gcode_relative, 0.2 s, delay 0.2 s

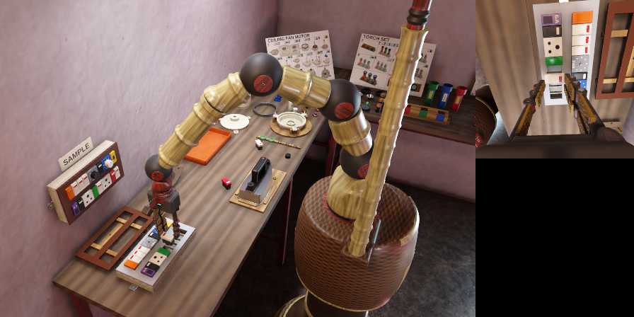R 569 293 108, 0 -1 -100, 100 -1 0, 43. Base. Camera -47 1026 1122, 35 -72 -61, -90 -44 0

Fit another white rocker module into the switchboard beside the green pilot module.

G91 G1 X0.3 Y-0.1 Z-0.9 A0.0 B0.0 C0.0 S33.4
